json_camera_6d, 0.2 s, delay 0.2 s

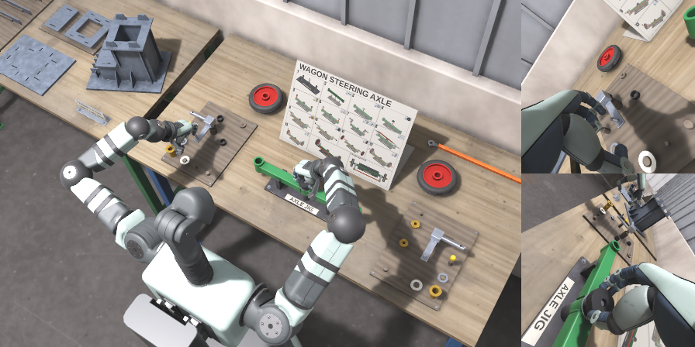R 139 28 1879, 10 49 86, -72 -56 41, 32, tips 13 19 104, 21 62 105, 5 65 106, -9 36 47. L -236 -105 1982, 11 51 85, -54 75 -38, 33, tips 13 -8 92, 13 -70 93, 5 -37 62, -8 -34 55. Base. Camera 1743, -11 -50 -86
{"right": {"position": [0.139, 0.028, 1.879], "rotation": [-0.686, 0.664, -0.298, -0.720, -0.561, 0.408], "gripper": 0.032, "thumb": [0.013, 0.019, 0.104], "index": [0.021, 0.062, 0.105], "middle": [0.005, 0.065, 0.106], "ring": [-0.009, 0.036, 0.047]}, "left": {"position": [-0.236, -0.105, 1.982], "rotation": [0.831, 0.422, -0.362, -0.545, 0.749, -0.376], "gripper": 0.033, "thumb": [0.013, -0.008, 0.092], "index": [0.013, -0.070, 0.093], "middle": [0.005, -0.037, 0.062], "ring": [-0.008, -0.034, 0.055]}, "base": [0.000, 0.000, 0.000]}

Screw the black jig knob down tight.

{"right": {"position": [0.142, 0.026, 1.878], "rotation": [-0.791, 0.567, -0.230, -0.603, -0.661, 0.446], "gripper": 0.017, "thumb": [0.017, 0.052, 0.091], "index": [0.018, 0.042, 0.100], "middle": [0.004, 0.045, 0.099], "ring": [-0.009, 0.036, 0.047]}, "left": {"position": [-0.236, -0.105, 1.982], "rotation": [0.831, 0.423, -0.361, -0.545, 0.749, -0.377], "gripper": 0.033, "thumb": [0.013, -0.008, 0.092], "index": [0.013, -0.070, 0.093], "middle": [0.005, -0.037, 0.062], "ring": [-0.008, -0.034, 0.055]}, "base": [0.000, 0.000, 0.000]}
